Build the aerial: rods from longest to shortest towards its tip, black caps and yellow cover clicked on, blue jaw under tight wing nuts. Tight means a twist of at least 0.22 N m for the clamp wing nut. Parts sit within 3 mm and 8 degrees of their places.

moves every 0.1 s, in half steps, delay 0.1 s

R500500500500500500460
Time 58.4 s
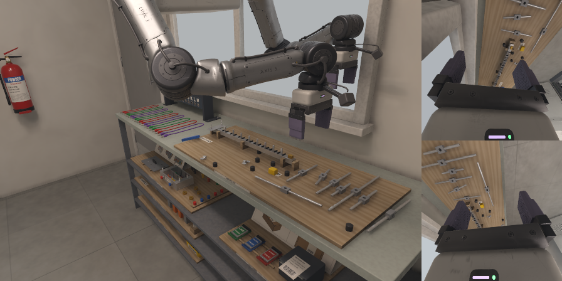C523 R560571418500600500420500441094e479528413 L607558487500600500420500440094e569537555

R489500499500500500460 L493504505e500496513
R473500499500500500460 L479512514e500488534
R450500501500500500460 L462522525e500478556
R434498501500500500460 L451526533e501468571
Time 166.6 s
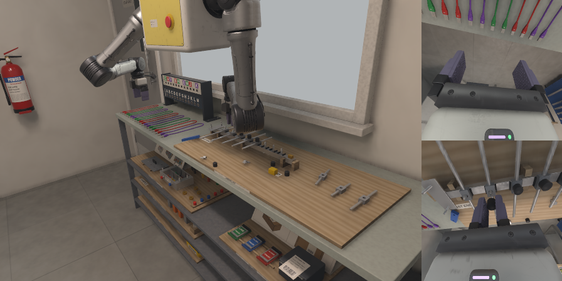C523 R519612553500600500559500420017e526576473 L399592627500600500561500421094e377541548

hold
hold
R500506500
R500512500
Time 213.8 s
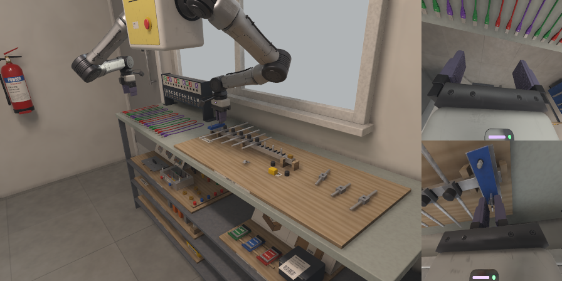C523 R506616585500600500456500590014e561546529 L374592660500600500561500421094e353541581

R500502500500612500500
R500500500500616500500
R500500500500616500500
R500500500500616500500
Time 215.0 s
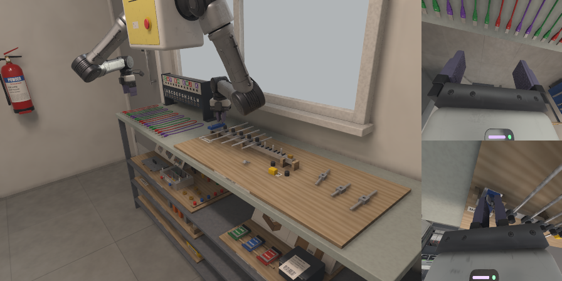C523 R506616585500600500586500449014e527571506 L374592660500600500561500421094e353541581

R500502500500614500500
R499502502500614500500
R497500500500616500500
R497500500501614498500e412512495
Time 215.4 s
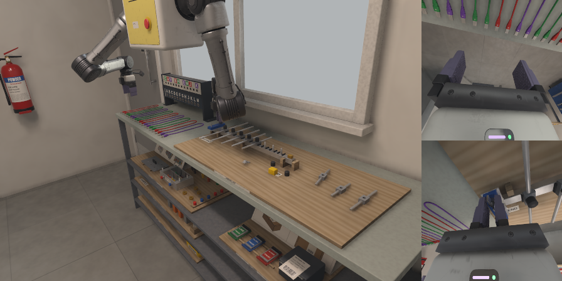C523 R506616585500600499517500401014e509576503 L374592660500600500561500421094e353541581

R500500500501614498500
R500500500500614500500
R499498502500614500500e408496514
R499498502500614500500
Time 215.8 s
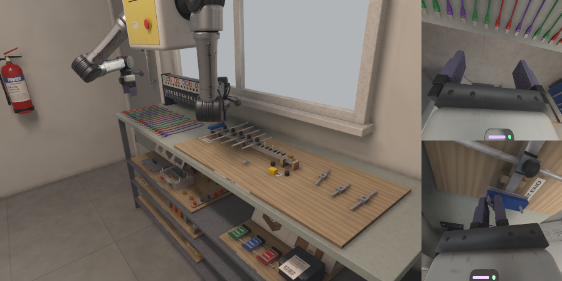C523 R506616585500600500437499422014e490576505 L374592660500600500561500421094e353541581

R499500502501614498500e409486523
R499500502501608498500e429486523
R499500502500568500500
R499500502500526500500
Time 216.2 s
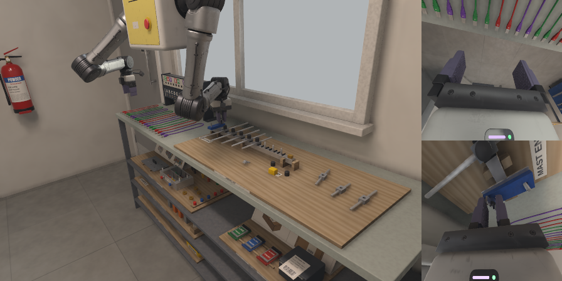C523 R506616584500600500402500482018e475573509 L374592660500600500561500421094e353541581

hold
hold
R499500502500492500510
R499500502500484500506
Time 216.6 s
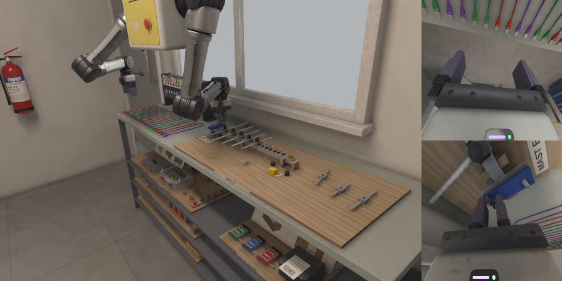C523 R506616585500600500402500481017e475574509 L374592660500600500561500421094e353541581

R499500502500478500500
R499500502500476500500e525506491
R500498500500478500500
R501496498500484500500
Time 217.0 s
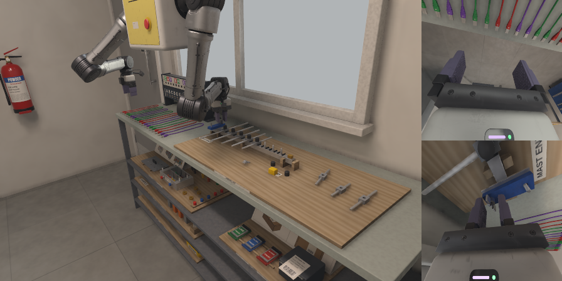C523 R506616585500600500406500465024e480575507 L374592660500600500561500421094e353541581

R501480498502492501500
R502464491503496502522
R508454473506496505500
R515456451509496507500
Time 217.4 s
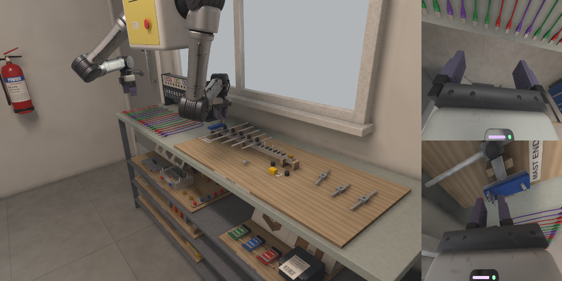C523 R507610582498600503408500460024e480575505 L374592660500600500561500421094e353541581

R521474428515494510500e508500422
R525494413519490512500e512496397
R530510404520490513500e511488389
R530516404520490513500e509480388
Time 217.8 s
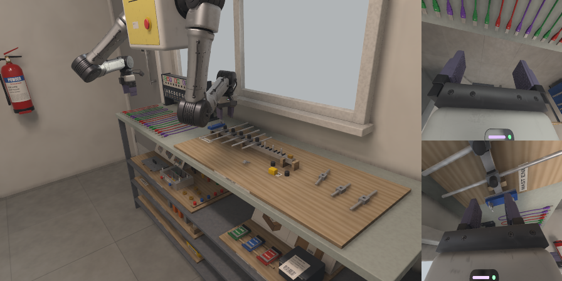C523 R512607565490598515411498454046e481574485 L374592660500600500561500421094e353541581

R528520405522490514500e511474389
R528520405522490514500e513468393
R528520405520490513500e514462397
R528520405520490513500e518456402
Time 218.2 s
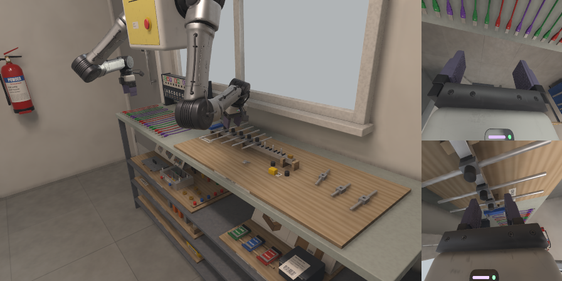C523 R518611544478593529415497447046e484567462 L374592660500600500561500421094e353541581

R527520404522490514500
R527518404522490514500
R528518405522490514500
R528518405522490514500
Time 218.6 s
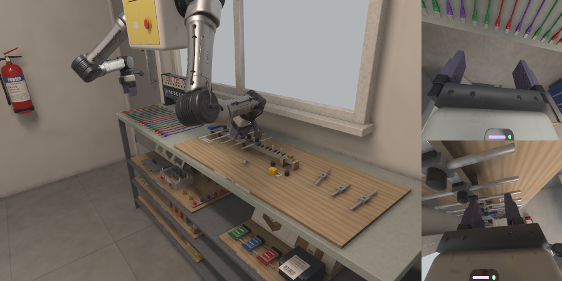C523 R524615523466584541420497440046e489556443 L374592660500600500561500421094e353541581

R528518405522492514500
R524518407520492513500
R522518416517490514500
R519516426516492512500
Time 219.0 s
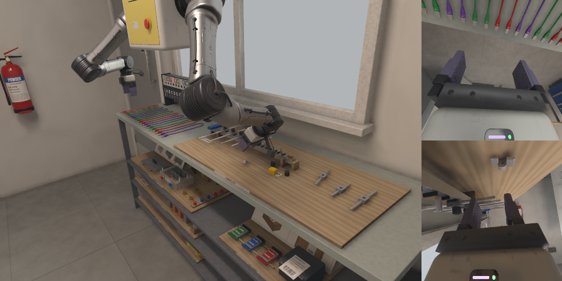C523 R529619503455573551424499435046e494548434 L374592660500600500561500421094e353541581

R513516444514494508500
R506516459511494506500
R503512480
R502504494
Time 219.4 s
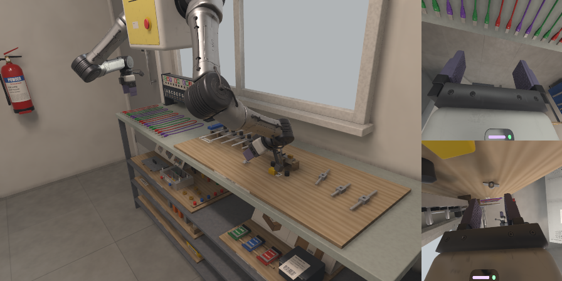C523 R532622494449567555427500432046e497547433 L374592660500600500561500421094e353541581

hold
hold
hold
R491510508500502500500
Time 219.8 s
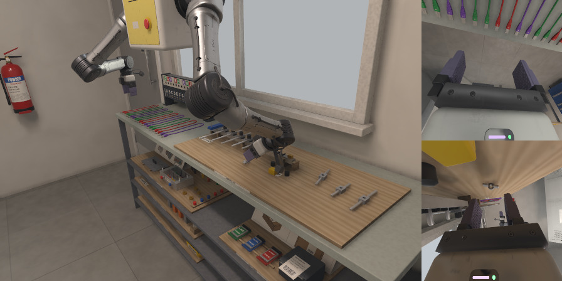C523 R532622494449567554427500432046e497547433 L374592660500600500561500421094e353541581

R482522516500506500500
R478528521
R478526521
R484522518
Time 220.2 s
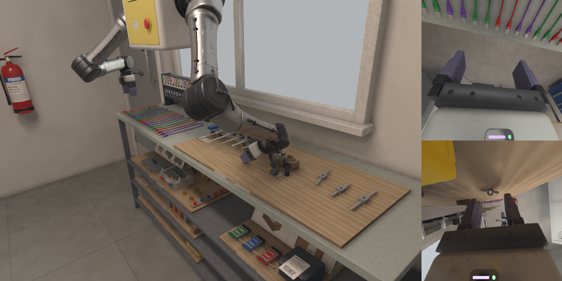C523 R527627498451567556425500434046e494550436 L374592660500600500561500421094e353541581

R488518516
R493512509
R498508503
hold
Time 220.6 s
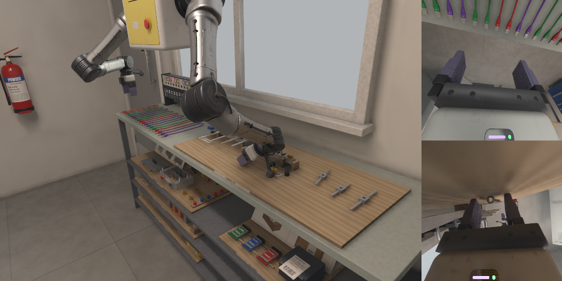C523 R526630500451567556425500434046e493552438 L374592660500600500561500421094e353541581

hold
R498504499500500500460
R498504499500500500460
R500504500500500500460
hold
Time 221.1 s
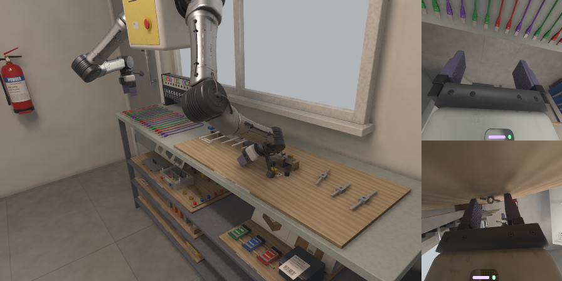C523 R526630500451567556425500434043e493552438 L374592660500600500561500421094e353541581

R497504500500500500460
R497504500500500500466
hold
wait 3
R497478500
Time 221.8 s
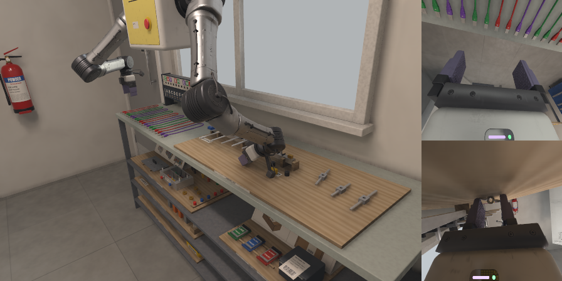C523 R526630500451567556425500434032e493552438 L374592660500600500561500421094e353541581

R497452500e488480480
R498428503500500497500
R495418513498496493500
R478438541492488478500
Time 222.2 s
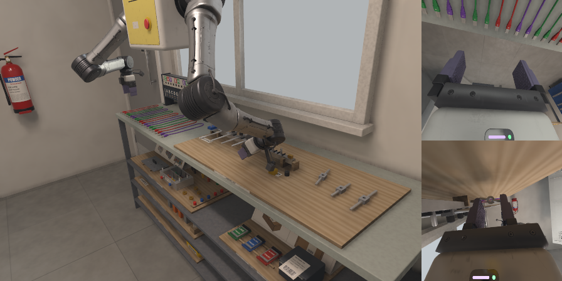C523 R525619501452568555425501433032e491546432 L374592660500600500561500421094e353541581

R463466573487478462500
R453488593484472449500e472526526
R455498597483470444500e463542547
R455502594482470442500
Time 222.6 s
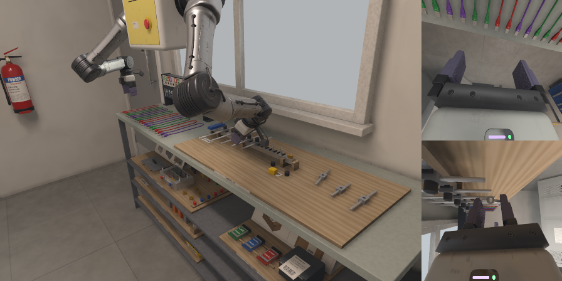C523 R517612516467586540440514421032e485550437 L374592660500600500561500421094e353541581

R457502594481470440500
R459500595480468438500
R460498596480468438500
R460496596480468438500
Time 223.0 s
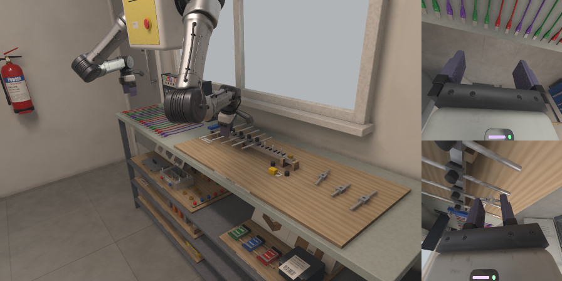C523 R508612537501597522469521408032e475561454 L374592660500600500561500421094e353541581

R459496595480468438500
R458494596481468440500e471530589
R460494596482470442500e481528589
R464492591483472446500e485522585
